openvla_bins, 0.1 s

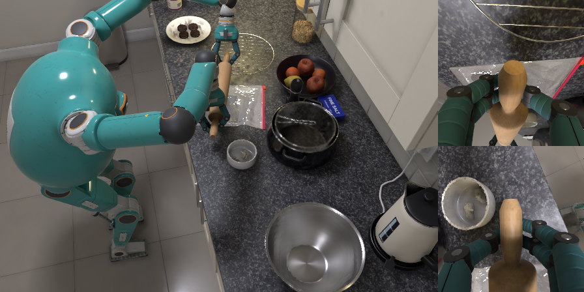R -13 -61 1356, 11 83 54, -98 1 18, 11, tips 0 -14 146, 12 16 147, -12 13 147. L 27 -314 1557, -1 91 41, 99 5 -10, 7, tips 0 12 145, 12 -11 146, -12 -13 147. Camera 2038, 0 -61 -79

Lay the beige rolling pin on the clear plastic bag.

128 128 128 128 128 128 16 128 128 128 128 128 128 128 128 128 128 128 128 128 128 128 9 128 128 128 128 128 128 128 128 128
